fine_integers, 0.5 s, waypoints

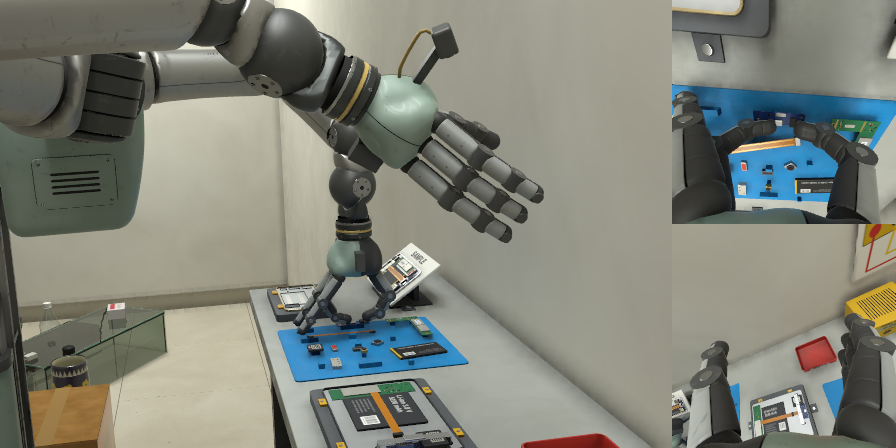R 441 -486 1188, 86 -9 -50, -29 -90 -33, 126, tips 0 -75 145, 23 74 147, 0 74 147, -23 74 147. L 466 67 864, -1 0 -100, 99 -10 -1, 17, tips 0 19 129, 23 -94 136, 0 -15 131, -23 -94 136. Base. Camera 82 -1180 1298, 27 94 -20, 96 -28 -4
44062,-48571,118827,-25287,6365,-14885,12610,0,-7531,14509,2303,7362,14674,0,7362,14674,-2303,7362,14674,46557,6651,86392,-23303,-21036,114,1716,0,1942,12903,2303,-9432,13625,0,-1543,13093,-2303,-9432,13625,0,0,0

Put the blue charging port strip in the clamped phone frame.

44085,-48612,118806,-25290,6361,-14897,12610,0,-7528,14510,2303,7360,14675,0,7360,14675,-2303,7360,14675,45204,8992,88903,-23988,-21639,-667,200,0,1631,12736,2303,-9337,13704,0,-1057,12892,-2303,-9337,13704,-1,8,-2
